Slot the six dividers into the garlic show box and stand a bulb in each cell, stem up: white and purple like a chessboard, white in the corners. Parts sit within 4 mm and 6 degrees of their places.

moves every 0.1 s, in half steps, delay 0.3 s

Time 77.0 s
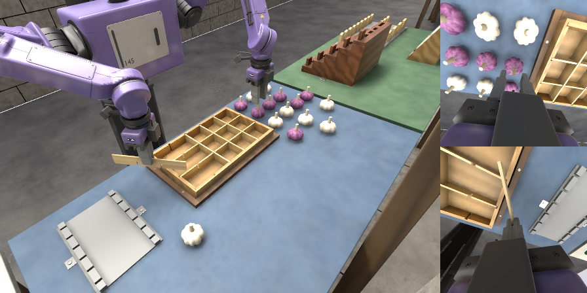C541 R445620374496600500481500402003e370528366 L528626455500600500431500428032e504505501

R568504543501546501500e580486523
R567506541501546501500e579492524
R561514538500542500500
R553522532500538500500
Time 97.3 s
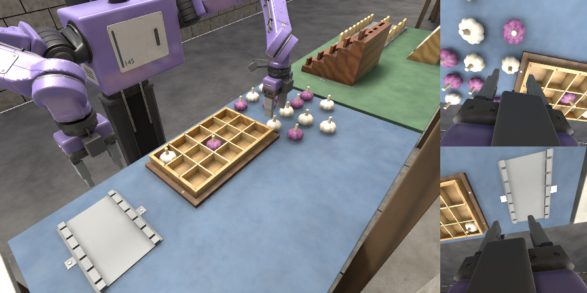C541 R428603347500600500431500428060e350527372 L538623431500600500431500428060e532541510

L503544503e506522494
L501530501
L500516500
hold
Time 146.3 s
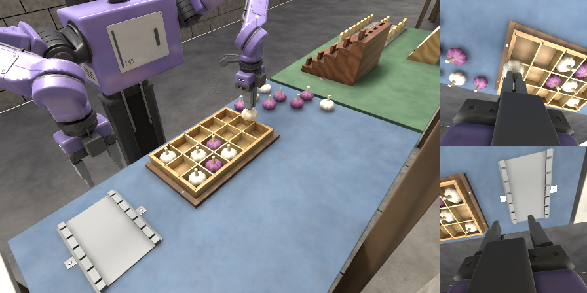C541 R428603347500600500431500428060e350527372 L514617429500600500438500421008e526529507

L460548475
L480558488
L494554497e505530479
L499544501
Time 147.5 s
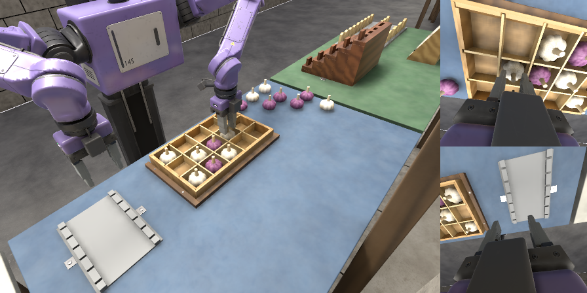C541 R428603347500600500431500428060e350527372 L498631419500600500431500428032e522534488

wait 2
L501484501
L507468504
L531454520
L558454541e522486570
L585466563e532496594
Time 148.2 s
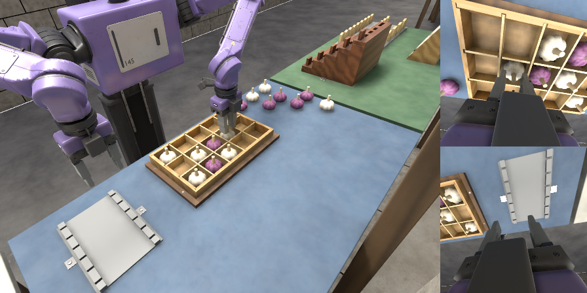C541 R428603347500600500431500428060e350527372 L498630419500600500431500428032e522534488

L600482573e532508597
L606494576e528514598
L609500576e522520595
L609500576e518524594
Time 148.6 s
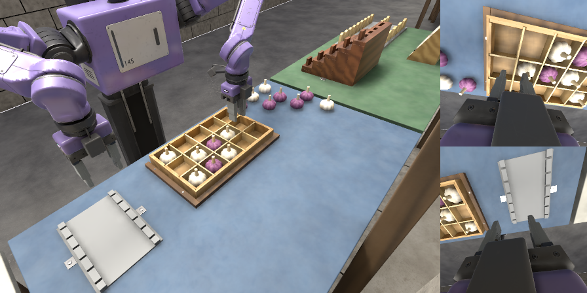C541 R428603347500600500431500428060e350527372 L509622427500600500431500428032e525531498

L609500576e512526588
L607502577e508528584
L607502577e503526575
L609500576e500528569
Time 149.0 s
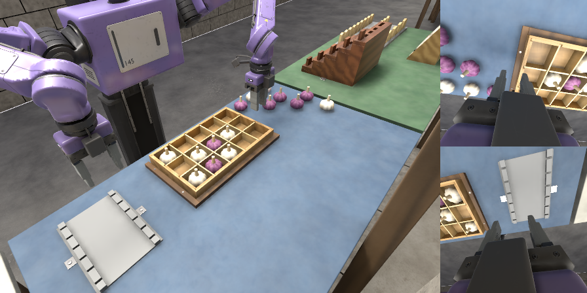C541 R428603347500600500431500428060e350528372 L528622440500600500431499428032e530534516

L607500575e497526561
L603502573e497528552
L596506569e498526541
L581510558e498522530
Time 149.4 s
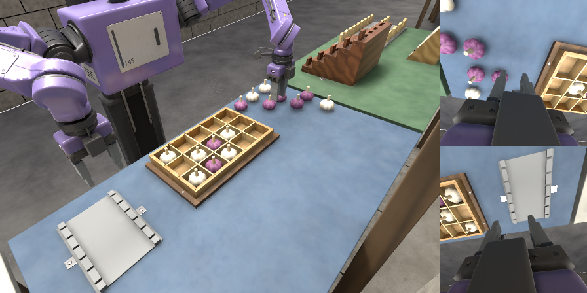C541 R428603347500600500431500428060e350527372 L547622453500600500431499428032e531539530

L565514545e500518517
L542516529
L524516516
L511510506
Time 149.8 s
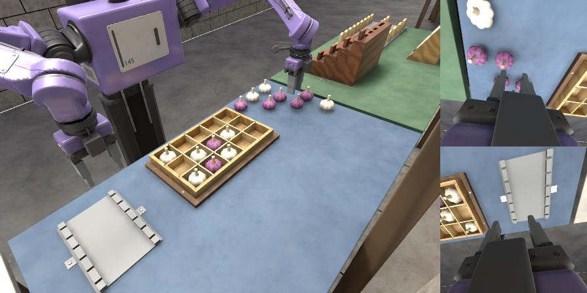C541 R428603347500600500431500428060e350527372 L563623465499600500431499428032e530544538

hold
hold
hold
L500508500
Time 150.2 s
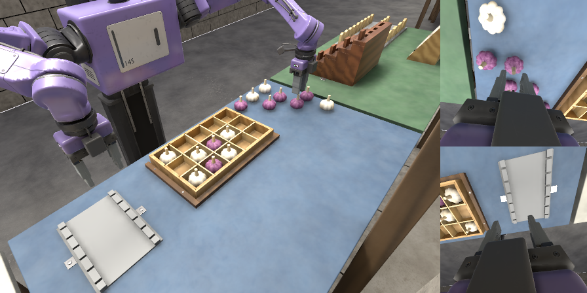C541 R428603347500600500431500428060e350527372 L567626468500600500431500428032e530546539

L501518499
L501528499
L501532499
L501526499
L500520500
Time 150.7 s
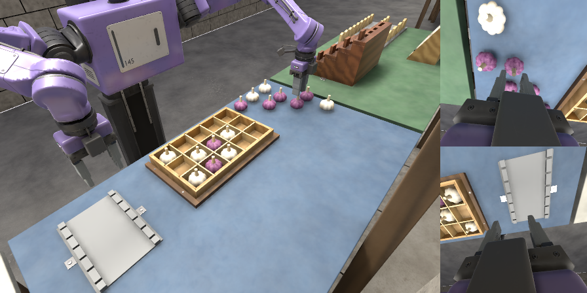C541 R428603347500600500431500428060e350527372 L567628468500600500431500428032e530546539

hold
hold
hold
L500500500500498500475
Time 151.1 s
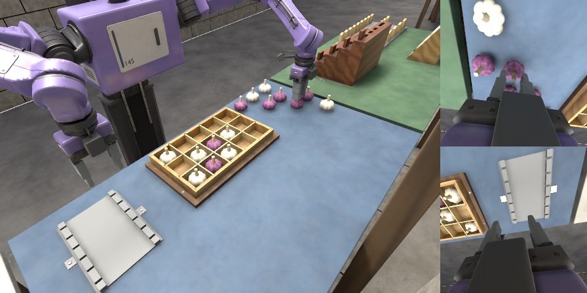C541 R428603347500600500431500428060e350527372 L568632468500600500431500428032e531547537

hold
hold
hold
hold
L500500500500502500497
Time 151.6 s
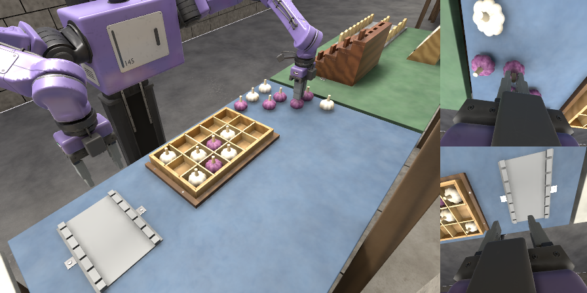C541 R428603347500600500431500428060e350527372 L568632468500600500431500427008e531547537

L500498500
L500486500
L499468499
L489440488
L475420474e493476504
L452426449
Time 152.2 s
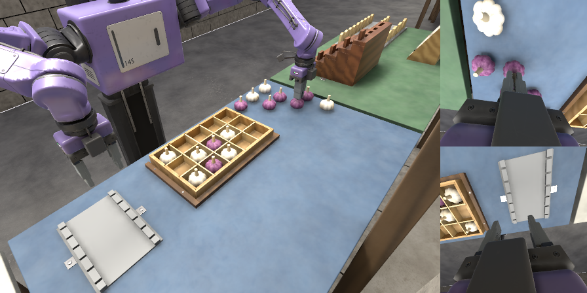C541 R428603347500600500431500428060e350527372 L568632468500600500431500428008e531547537

L431448428
L417474413
L412488407e503470431
L412496407e502476426
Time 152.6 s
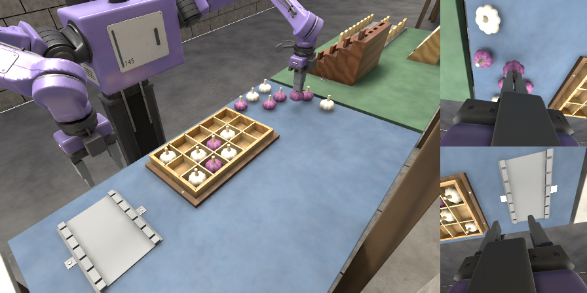C541 R428603347500600500431500428060e350527372 L564620464500600500431500428008e530543537

L412500407e499478421
L412500407e493476415
L412500407e489478411
L410500406e485482409
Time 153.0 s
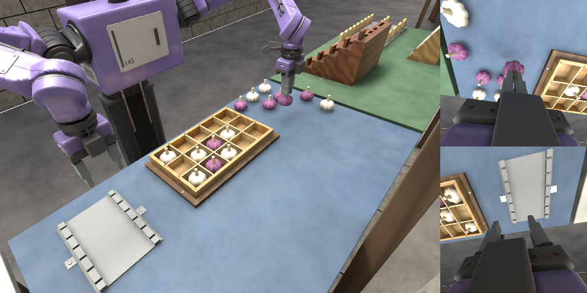C541 R428603346500600500431500428060e350527372 L549617448500600501431501428008e530537526

L410500406e479486406
L412500407e475490407
L414502410e471496409
L420506416e469500416
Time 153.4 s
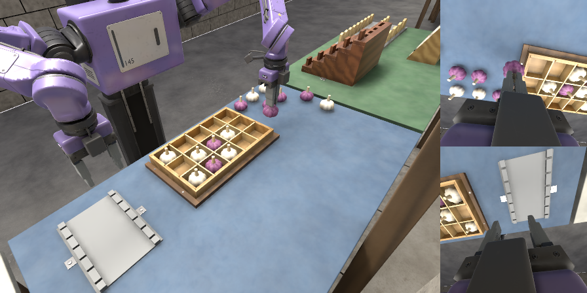C541 R428603347500600500431500428060e350527372 L533617432500600501431501428008e529533510

L430516426e471508423
L447528445
L465542464
L482552481
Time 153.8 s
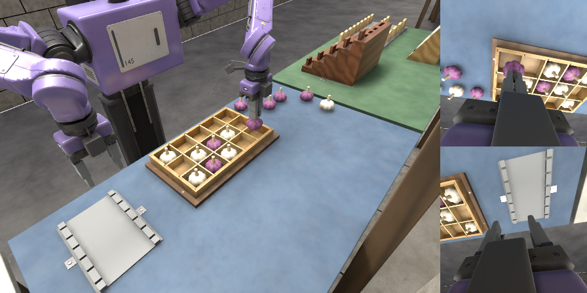C541 R428603347500600500431500428060e350527372 L518617415500600501431501428008e524532493

L494556494
L500546500
L501532501
L500516500
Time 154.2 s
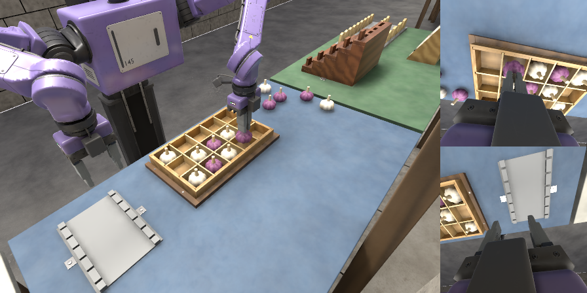C541 R428603347500600500431500428060e350527372 L510624408500600501431501428008e520535483

L500508500500498500524
hold
L500502500500500500500
hold
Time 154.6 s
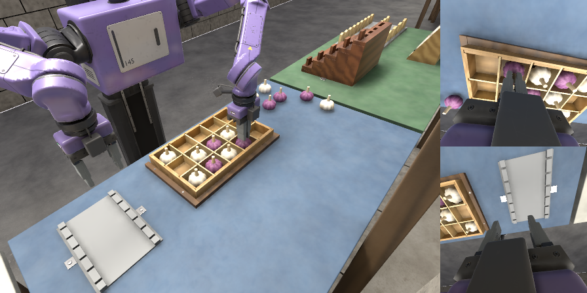C541 R428603347500600500431500428060e350527372 L510631407500600500431500428008e520538482

L500500500
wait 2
L501482501e505498509
L508466506
L535454522
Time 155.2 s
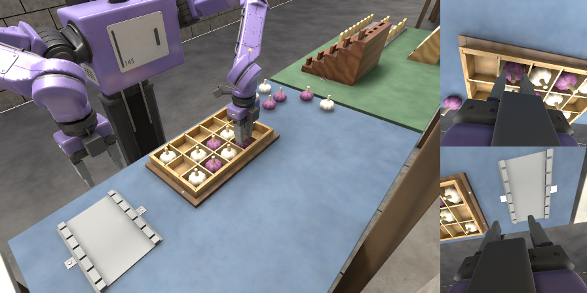C541 R428603347500600500431500428060e350527372 L510631407500600500431500428032e520538481

L567454544
L593466563e532492577
L607482572e535504583
L613494575e534514581
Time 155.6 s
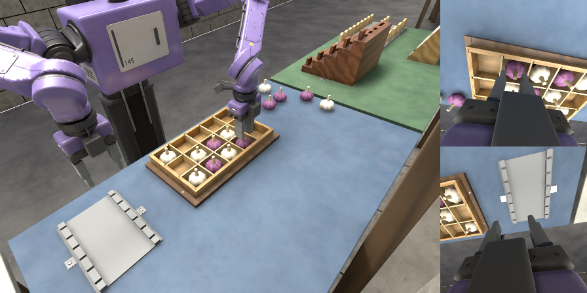C541 R428603346500600500431500428060e350527372 L512627408500600500431500428032e522536484

L616500575e528516576
L614500576e524518571
L614500576e520520567
L614500576
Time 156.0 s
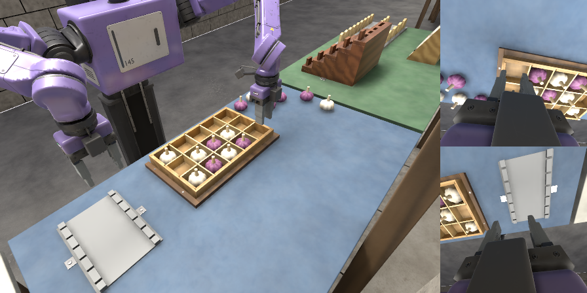C541 R428603347500600500431500428060e350527372 L530622420500600500431500428032e527536498

L614502576
L614500573
L614500573e509526538
L614500573e508528534
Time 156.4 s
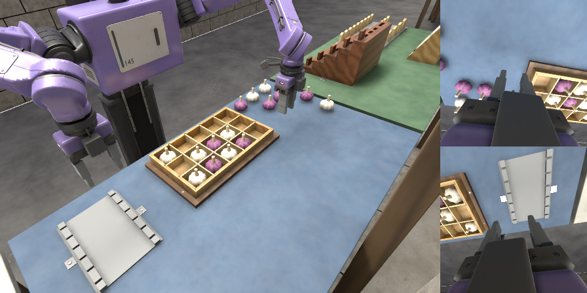C541 R428603347500600500431500428060e350527372 L550622433500600500431500428032e531539510

L614502576e508528523
L612502573e507524510
L605504569e506526503
L588508557
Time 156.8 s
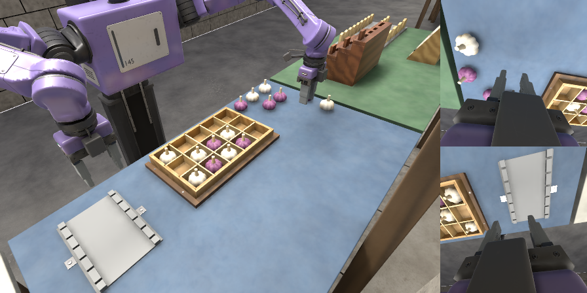C541 R428603347500600500431500428060e350528372 L570622446499600500431500428032e533543518

L571512545
L546514528
L527516516
hold
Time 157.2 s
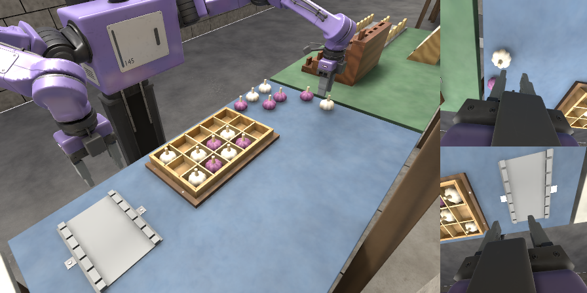C541 R428603347500600500431500428060e350527372 L589623459499600500431500428032e534548519

hold
hold
L501508501
L503518503
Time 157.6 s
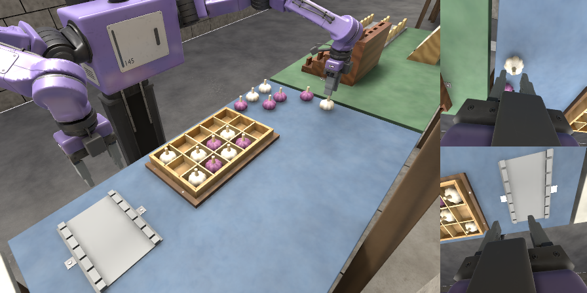C541 R428603347500600500431500428060e350527372 L595626463500600500431500428032e534551517

L503528503
L500532503
L499528501
L500520500
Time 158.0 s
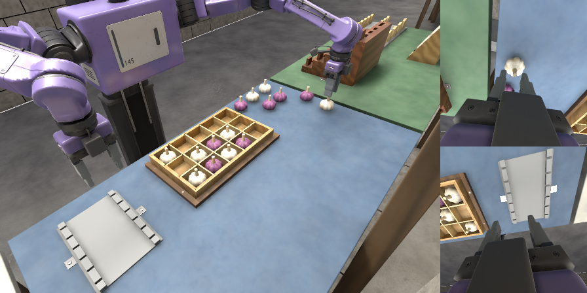C541 R428603347500600500431500428060e350527372 L596627463500600500431500428032e535551517

hold
L500504500
hold
L500500500500500500475
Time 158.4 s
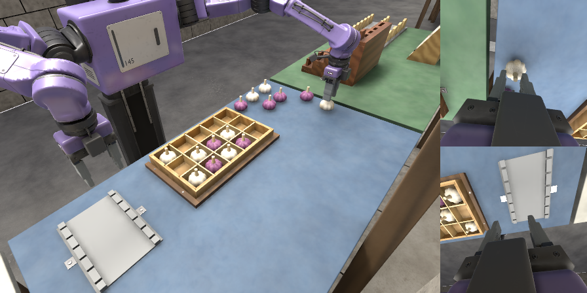C541 R428603347500600500431500428060e350527372 L596632463500600500431500428032e535553516

hold
hold
hold
hold
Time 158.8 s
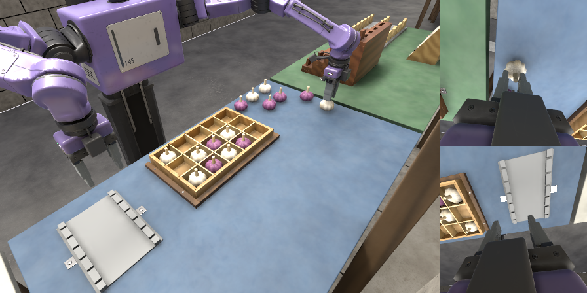C541 R428603347500600500431500428060e350527372 L596632463500600500431500428010e535553516

L500500500500500500497
L500498500
L500486500
L496466498
L483438491
L465420481e494464525
L437426463
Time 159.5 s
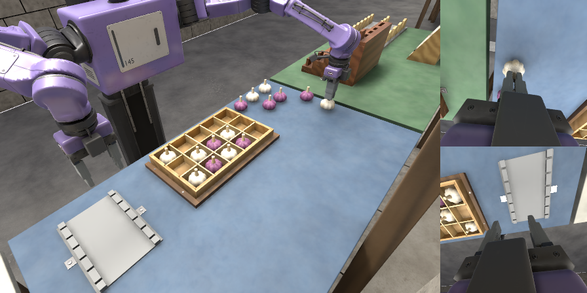C541 R428603347500600500431500428060e350527372 L596631463500600500431500428008e535553516

L413448450
L395474437
L390490434
L386498432e493476493
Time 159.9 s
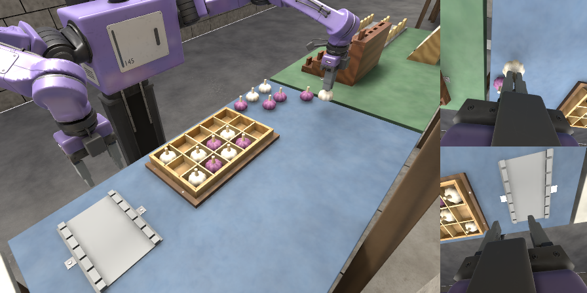C541 R428603347500600500431500428060e350527372 L589619459500600500431500428008e534547520

L384500434e493478484
L386500432499500501500e493480476
L387500434e492478466
L386500432e491478459
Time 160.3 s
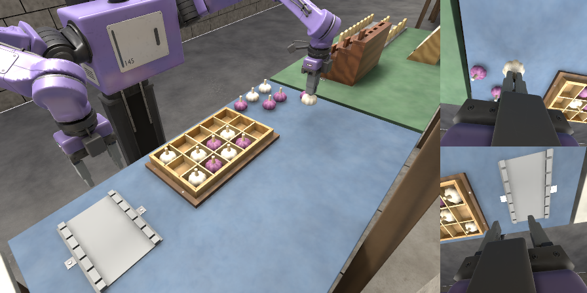C541 R428603347500600500431500428060e350527372 L569617448501600500431501428008e532541520

L386500432e488478450
L387500434e486478445
L388502435e484482440
L397506441
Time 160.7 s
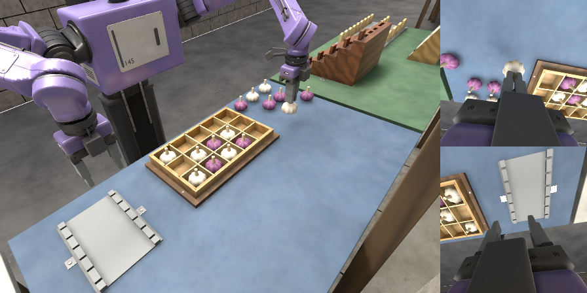C541 R428603347500600500431500428060e350527372 L549617436500600500431500428008e531537515

L409514448
L432528460
L454542472
L475554485
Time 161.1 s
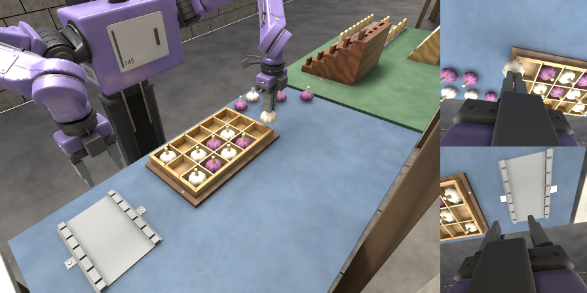C541 R428603347500600500431500428060e350527372 L530618425500600500431500428008e528534504

L490556493e505528479
L499548499e507528490
L500532500
L501518501
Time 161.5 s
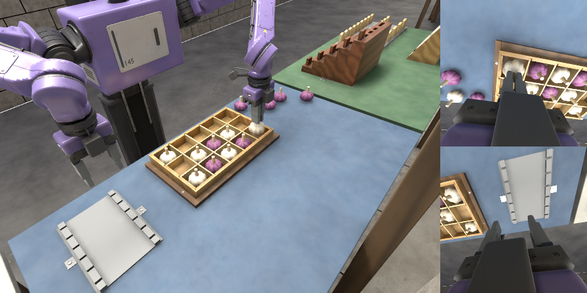C541 R428603347500600500431500428060e350527372 L522625420500600500431500428008e526534496

L499508501500500500524
hold
hold
hold
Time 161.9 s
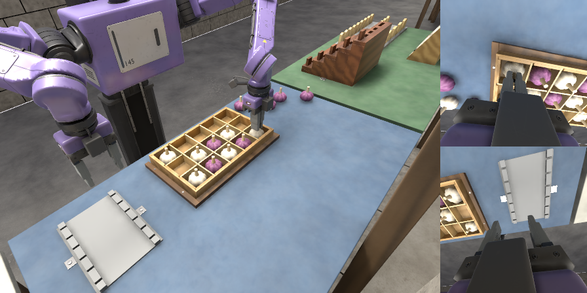C541 R428603347500600500431500428060e350528372 L522631420500600500431500428008e527538495

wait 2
L501484501
L506468506
L526454527
L551452553e514484570
